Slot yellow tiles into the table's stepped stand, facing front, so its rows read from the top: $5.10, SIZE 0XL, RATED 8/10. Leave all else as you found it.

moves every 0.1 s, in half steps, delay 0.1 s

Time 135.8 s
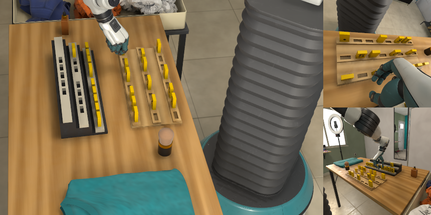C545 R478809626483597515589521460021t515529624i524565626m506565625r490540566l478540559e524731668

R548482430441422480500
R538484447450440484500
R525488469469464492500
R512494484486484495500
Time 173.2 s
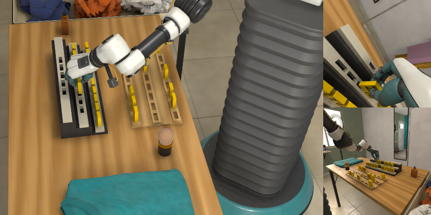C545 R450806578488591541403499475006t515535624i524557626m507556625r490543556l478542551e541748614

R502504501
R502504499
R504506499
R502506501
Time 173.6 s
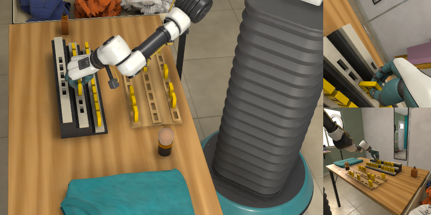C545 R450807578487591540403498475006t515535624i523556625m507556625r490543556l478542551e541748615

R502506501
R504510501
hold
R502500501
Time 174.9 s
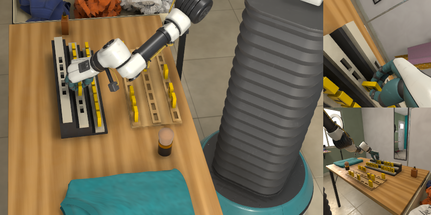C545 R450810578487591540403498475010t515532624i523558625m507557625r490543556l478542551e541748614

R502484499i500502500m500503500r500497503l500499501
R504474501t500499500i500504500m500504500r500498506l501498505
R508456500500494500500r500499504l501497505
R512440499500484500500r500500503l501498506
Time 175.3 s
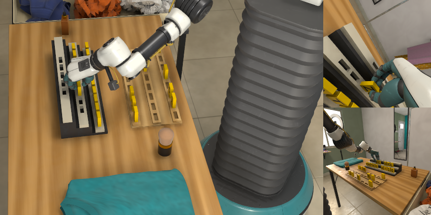C545 R450809578487591540403498475017t515530624i524562625m507562625r490541558l478542551e541748614

R524442496500462500500r500500502l500500503
R541460491502438499500l500500503
R555484488502416499500r500500502
R562500484500400500500r500500502
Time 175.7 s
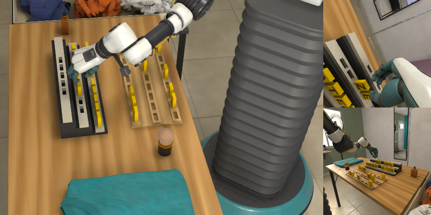C545 R453799577480591537410498456020t515529624i524565625m507564625r490540562l479539557e544754627

R564510483500396500500r500500502l500500501
R560512484500398500500r500500502
R556512485500400500500
R552512485500406500500
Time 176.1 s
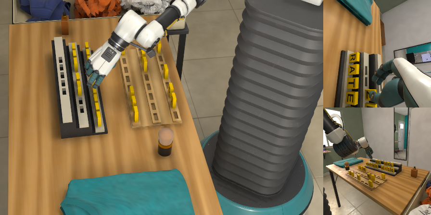C545 R466800573459590513468499405020t515529624i524565625m507564625r490540565l478539559e545755649

R548510486500412500500
R546510486499414498500
R545510488501414498500
R544510487502412499500
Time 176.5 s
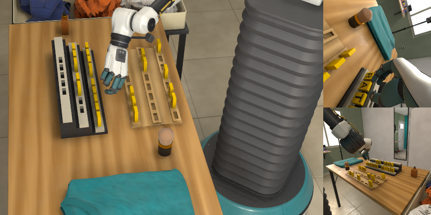C545 R477803569459590486532500405020t515529624i524565625m507564625r490540565l478539559e538749657

R545510484500406500500
R549510481499402498500
R550512479499396498500
R550512479499398498500
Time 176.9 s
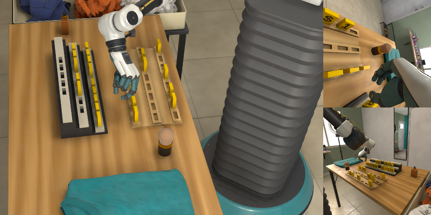C545 R487805565476590464584501446020t515529624i524565625m507564625r490540565l478539559e533747647

R548510479501404498500
R539506484502424499500
R526502489502454499500
R514500498502478499500
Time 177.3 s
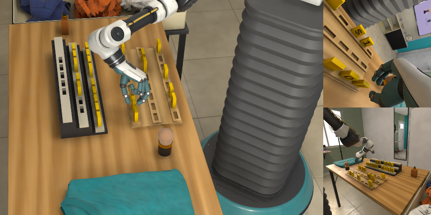C545 R497808561503589455600501509020t515529624i524565625m507564625r490540565l478539559e533744622

hold
hold
hold
hold
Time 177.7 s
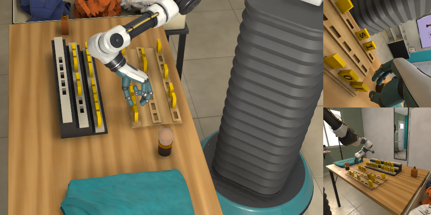C545 R499809561508590456598500519020t515529624i524565625m507564625r490540565l478539559e533743618

R504498499
R504506499e497508497
R502514501e498516499
R502514501e498518499
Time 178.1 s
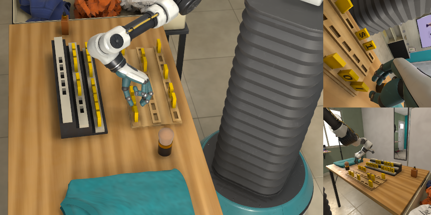C545 R499809560508590457598500519020t515529624i524565625m507564625r490540565l478539559e533743617

Re498508501
hold
hold
hold
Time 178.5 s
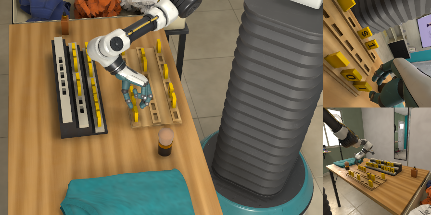C545 R499811560508590457598500519020t515529624i524565625m507564625r490540565l478539559e533746618

hold
R502508501
R502518501t500505500i500496500m500495500
R504526501
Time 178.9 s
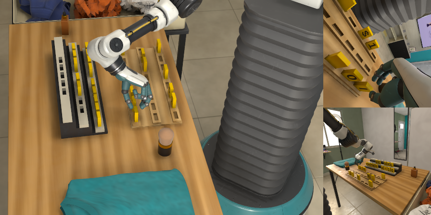C545 R499813561508590457598500518020t515529624i524565625m507564625r490540565l478539559e533745617

R504526501t500505500i500495500m500495500
R504518501t500504500i500495500m500494500
R502510501t500504500i500495500m500495500
R502502501t500499500i500495500m500499500
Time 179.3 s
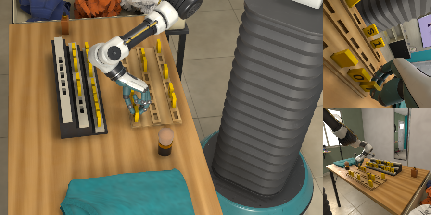C545 R499818561508590457598500519009t515534625i524559625m507558626r490540565l478539559e533744613

Rt500502499i500499500m499498499
Rt501508498i499498499m499496498
Rt502513496i499497498m499494497r500500497l501500497
Rt502515495i499494497m500493497
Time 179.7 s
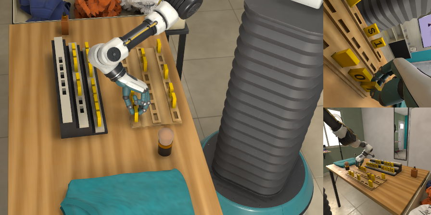C545 R499819561508590457598500518008t515534625i524557626m506557626r490540565l478539559e533743612

R502488501
R502476501500502500500t501513496r500500497l501501498
R499450502500508500500l501501498
R497428503500516500500r500500497l500500498
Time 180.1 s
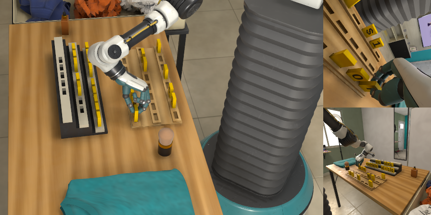C545 R498816561508590457598500517006t515536624i524557625m507557626r491540562l479540556e533744614

R485422506500540500500r500500497l500500498
R473432507500568500500
R461452508499592498500r499501497l500501498
R456474507498606499500
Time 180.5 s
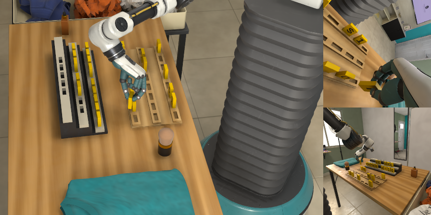C545 R493802562491590458598501482006t515536624i524557625m507557626r491540559l479540553e531748632

R454486506496610499500
R455492503496604501500r500501499l500501499
R455492503498600501500
R455494501498596501500
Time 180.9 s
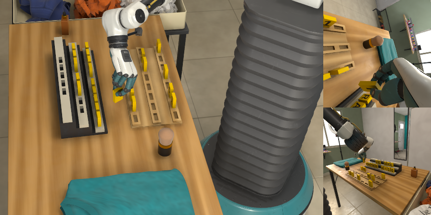C545 R482800564465590475559500420006t515536624i524557625m507557626r490541557l478541552e533749653

R454494499497592503500r500502499l500500499
R454494499497592503500
R453494502499592502500
R449494501501596502500
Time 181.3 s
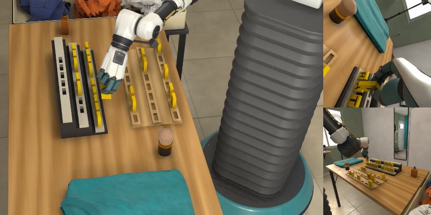C545 R473799565457590500497499400006t515536624i524557625m507557626r490543556l478542551e542756651

R447494501501600504500
R445494502501604504500
R447496501501602504500
R449500501501594502500
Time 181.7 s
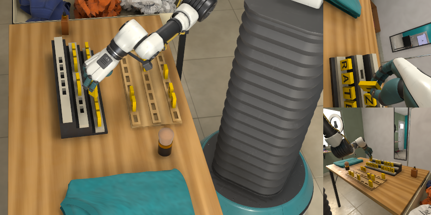C545 R462799567468590528433499426006t515536624i524557625m507557626r490543556l478541551e548759632

R457512503502578501500
R468524504502560501500
R480524503502542501500
R488518503501526502500
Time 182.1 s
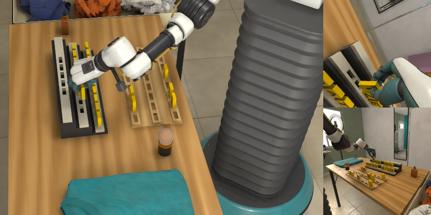C545 R453803568486590541405499470006t515536624i524557625m507557626r490543556l478541551e543751611

R498508501501512502500
hold
hold
hold
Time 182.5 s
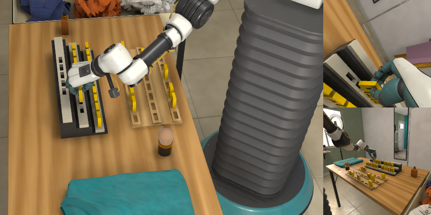C545 R452805568489590542403498478006t515536624i524557625m507557626r490543556l478541551e542746605

R502498501
R501502502504500501500
R501504502506498500500
R502506499
R502504499
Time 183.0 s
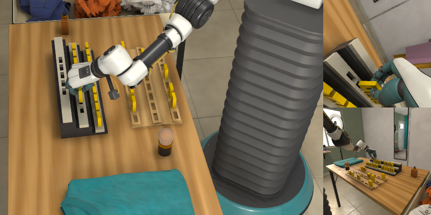C545 R452806568489589545403499477006t515536624i524557625m507557626r490543556l478541551e541745603

R502504501
R503504503
R502506501
R502506499
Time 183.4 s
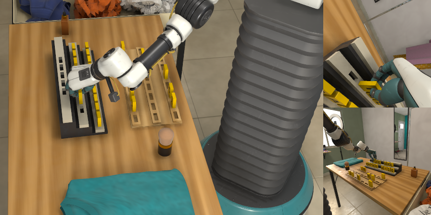C545 R452808568488589545403499477006t515536624i524557625m507557626r490543556l478542551e541745602

R504506501
R504504501
hold
hold
